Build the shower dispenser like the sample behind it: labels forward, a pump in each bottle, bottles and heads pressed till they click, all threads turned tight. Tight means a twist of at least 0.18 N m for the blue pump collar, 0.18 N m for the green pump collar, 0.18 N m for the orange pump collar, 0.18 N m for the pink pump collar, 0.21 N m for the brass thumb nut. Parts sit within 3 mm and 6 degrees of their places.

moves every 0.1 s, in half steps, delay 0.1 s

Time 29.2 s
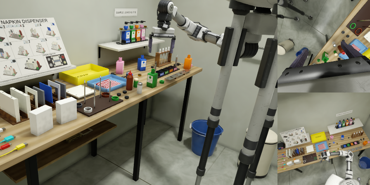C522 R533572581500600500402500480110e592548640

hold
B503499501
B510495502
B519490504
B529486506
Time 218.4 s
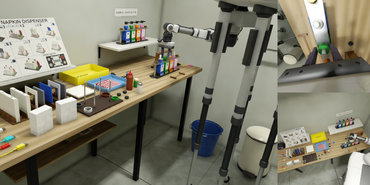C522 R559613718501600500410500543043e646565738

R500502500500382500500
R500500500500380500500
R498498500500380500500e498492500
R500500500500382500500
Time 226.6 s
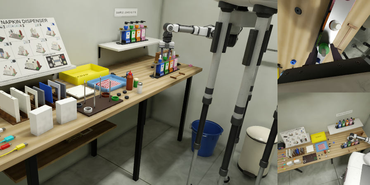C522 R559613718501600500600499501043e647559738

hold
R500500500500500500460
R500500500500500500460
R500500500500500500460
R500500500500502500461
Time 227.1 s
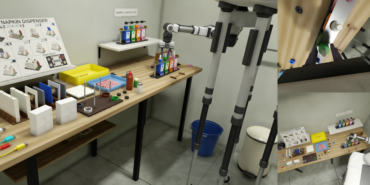C522 R559613718501600500600499502033e647559738

hold
hold
R498500500500504502500
R498500500500528502500
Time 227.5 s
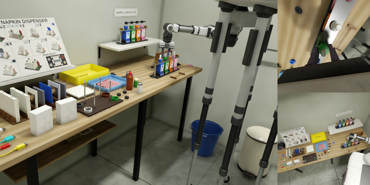C522 R559613718501600500600499501032e647559738

R498500500500558500500
R498500500500588500500e500504500
R498500500500608500500
R498500500500618500500e500502500
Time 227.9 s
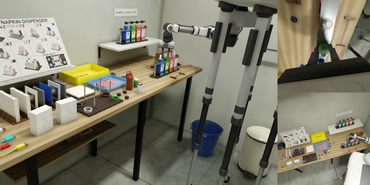C522 R559613718501600500593499464032e647560738

R498500500502620500500
R498500500502620500500
R498500500500620500500e502504500
R498500500500620500500
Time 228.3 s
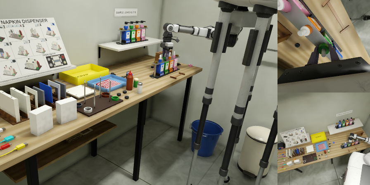C522 R559613718501600500535500406032e647562738

R498500500500620500500
R498500500502620500500e502506500
R498500500502620500500
R498500502502620500500
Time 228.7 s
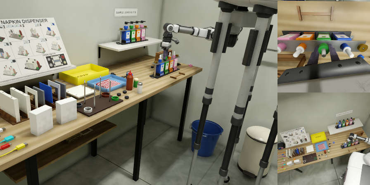C522 R559613718501600500451500413032e647563738

R498500502502620500500e500506500
R498500502502620500500
R500500502500620500500
R500500502500620500500e498510498
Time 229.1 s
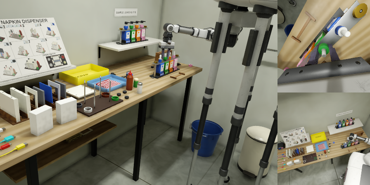C522 R559614718500600500400500491032e647566738

R500500502500618498500
R500500500500602500500e498502500
R498500500500582500500
R500500502500550500500
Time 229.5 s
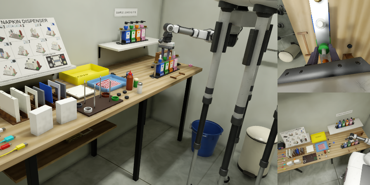C522 R559614718500600500417500556034e646567738

R500500502500522500500
hold
hold
R500500500500502500510
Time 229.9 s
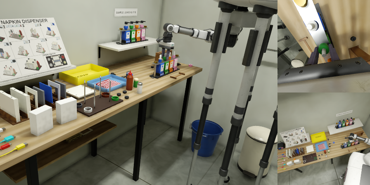C522 R559614718500600500431500572033e646567738

hold
hold
hold
hold
hold
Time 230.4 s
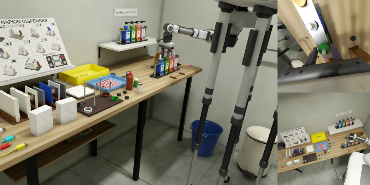C522 R559614718500600500431500573043e646567738

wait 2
R500478500
R496452499500496500500e497452506
R485426492500480500500e479426505
R470416484500460500500
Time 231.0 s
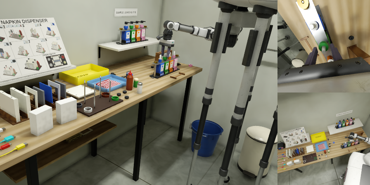C522 R558607718500600500430500571043e646563738

R455438478500440500500e452424497
R443474472500426500500e440444494
R439500471500420500500e433482491
R438514469500418500500e433510491
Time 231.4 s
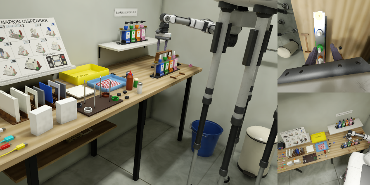C522 R548596713500600500405500533043e636549738

R437518471500418500500e435512489
R437518471500418502500e433510485
R439520471500418502500e438512483
R439520471500418500500e440510482
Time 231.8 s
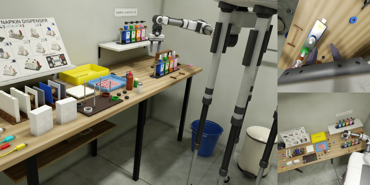C522 R534601706500600500406500466043e619551734

R440518469500418500500e440508480
R440520469500418500500e439514475
R438518469500418502500e441510474
R437522471500418502500e441510472
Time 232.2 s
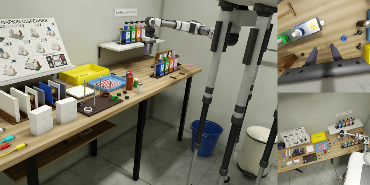C522 R522604700501600500435501424043e609553731

R437518471500418502500e442506470
R440520469500418500500e442506466
R440520469500418500500e443506462
R439524471500418502500e443510460
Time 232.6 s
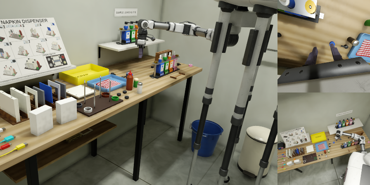C522 R508609693501600500497500400043e593555722

R439544471500420502500e447518458
R443564472500426502500e451536457
R459584478500444502500e465554465
R475590488500466502500e477552475
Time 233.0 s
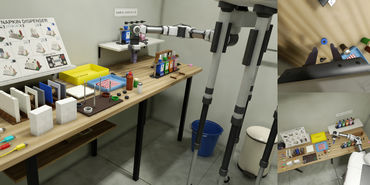C522 R497619688501600500543500410043e585559715

R488576496500484502500e490536486
R496550499
R500524500
R502508500502500500500
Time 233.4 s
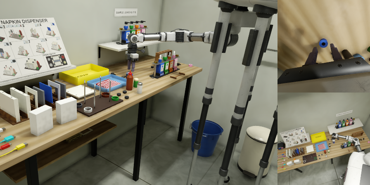C522 R495633687500600500553500415043e582568711

hold
hold
hold
R500514502498500500503
R500528502
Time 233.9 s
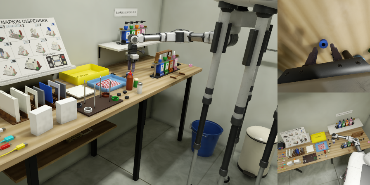C522 R495633687500600501553500415043e582567711

R500536502
R500536500
R500530500
R500522500
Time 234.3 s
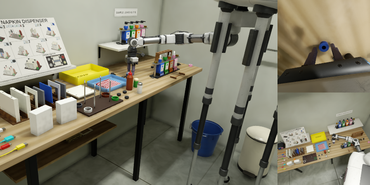C522 R495640688500600500553499415046e582571710

R500512500
hold
hold
hold
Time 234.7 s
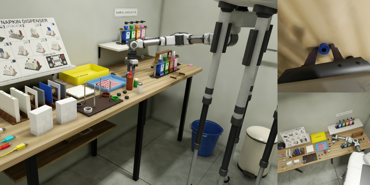C522 R495643687500600500553500415046e582573710

R500500500500502500460
R500500500500502500460
R500500500500500500460
R500500500500500500460
R500500500500500500490
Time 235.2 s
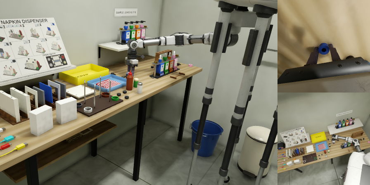C522 R495643687500600500553500415033e582573710

R500500500500500500490
R500500500500500500490
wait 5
R500480500
R500458500
R502428502500496500500e504460513
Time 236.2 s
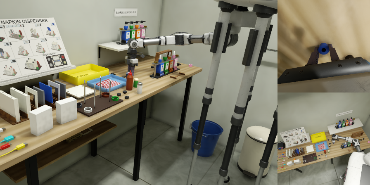C522 R495639688500600500553500415032e582571711

R508410503500490500500e506448517
R521402507500472500500e515448524
R537408509500452500500e528454532
R548428515500436500500e539464538
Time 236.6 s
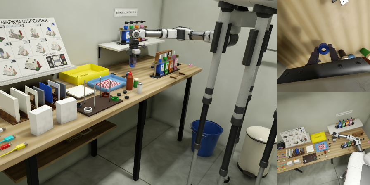C522 R498622688500600500564500423032e584563714

R554448518500428500500e545474539
R556466518500426500500e547482537
R556474518500426500500
R556478516500424498500
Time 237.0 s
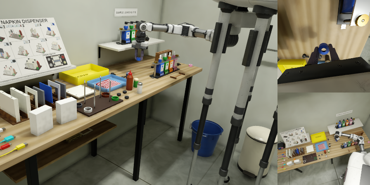C522 R509612692500600500594500465032e593557722

R556478516500424498500
R554478518500426500500e547488527
R556478518500426500500e551486527
R556478518500424500500e551490525
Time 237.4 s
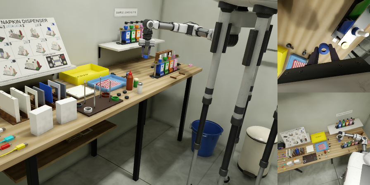C522 R523606696500600500597500526032e606555730

R556478516500424500500e550492521
R556478518500424500500e552494521
R556476518500424500500e554492518
R556476516500426500500e554494518
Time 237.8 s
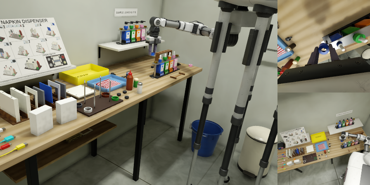C522 R533602699500600500573500568032e615554733

R556478516500426498500
R550478517500430500500
R546484515500436500500
R535486511500452500500
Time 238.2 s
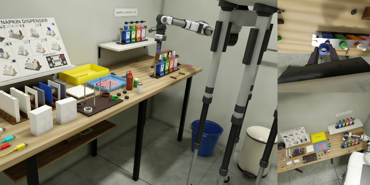C522 R546597703500600500524500597032e628553737

R523492507500468498500
R512496504500484498500
hold
hold
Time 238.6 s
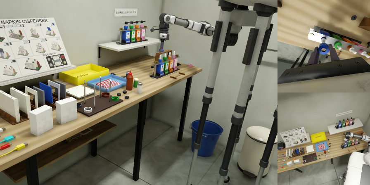C522 R549596704500600500509500600032e631553737

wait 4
R496512499e502486500
R494526499e502482500
R496538499e504490501
R498544500
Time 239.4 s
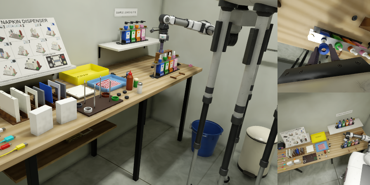C522 R548599704501600500509500600032e631551737

R500544500
R500538500
R500530500
R500520500
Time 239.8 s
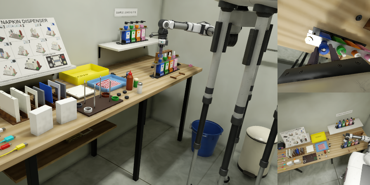C522 R548607703501600500509500600032e631554737

R502510500
R502504498
R500504498
R500506500
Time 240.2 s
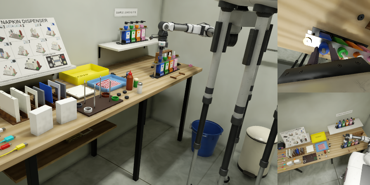C522 R548610703500600500509500600032e632556737

R500506500
R500506500
hold
hold
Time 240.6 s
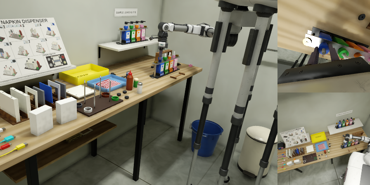C522 R548611703501600500509500600033e632557737

hold
R500502500
R500506500500506502500
R500506500498530502500
R498504500498558500500e500498500
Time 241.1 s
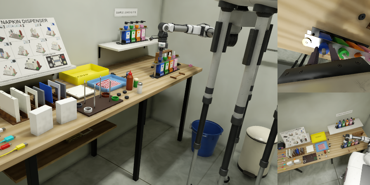C522 R548612703500600501513499599032e632557737

R498504500498588500500
R498504498498608500500
R498504498498618500500e502508500
R498504498498620500500
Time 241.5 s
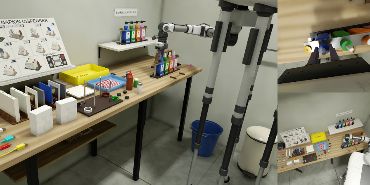C522 R548612703500600500563499578032e632557737

R498504498498620500500
R498504498500620500500e500508500
R498504498500620500500
R498504498498622502500e498506498
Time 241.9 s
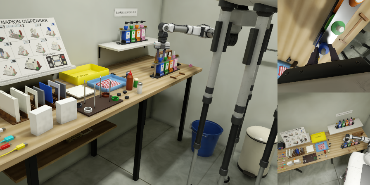C522 R548612704500600500600499503032e632558737

R498504498498622502500
R498504498500620500500e500506500
R496504497500620500500
R496504499498620500500e500506500
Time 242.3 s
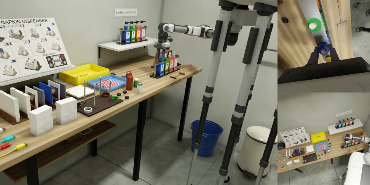C522 R549612703500600500558500419032e632560737

R496504499500620500500
R496504499500622500500
R496504499500622502500e498514498
R496504499500620502500
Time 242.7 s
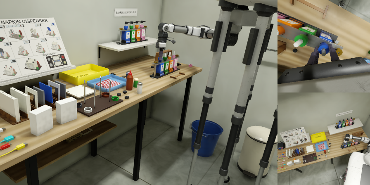C522 R549612703501600500475500403032e632562737

R496504499500620500500e500508500
R496504499500620500500
R496504499500622502500e498510498
R498504502500622500500
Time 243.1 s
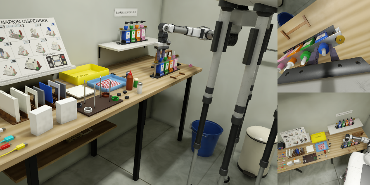C522 R548612703500600500411500455032e631564737

R498504502500620500500e498512498
R498504502500616500500
R498504502500602500500e502508500
R498504502500580500500
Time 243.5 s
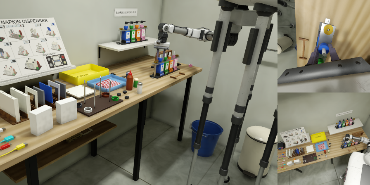C522 R548612703500600500407500537032e631566736

R498504500500546500500
R498504500500518500500
hold
hold
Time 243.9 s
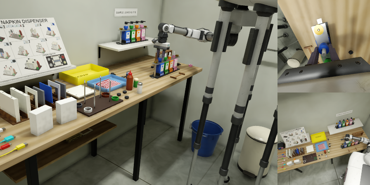C522 R548612703500600500421500561032e631566736

R498504502500500500511
hold
hold
hold
R500500500500496500500
